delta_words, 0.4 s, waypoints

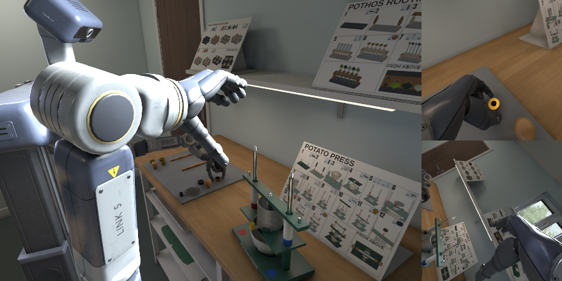R 15 136 401, 57 71 41, 13 -58 81, 96, tips 15 -12 123, 21 106 124, 4 106 125, -13 107 122, -28 104 102. L -3 644 1141, 13 91 -39, -94 0 -33, 23, tips 15 -20 125, 15 -73 125, 6 -44 74, -10 -40 66, -21 -39 59. Base. Camera 675, -2 37 93, 100 6 0

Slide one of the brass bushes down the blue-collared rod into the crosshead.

R right 0 L down 1 tipaway 0 close 16t500488499i500511500m500500500r500500500l500500500 B500500500
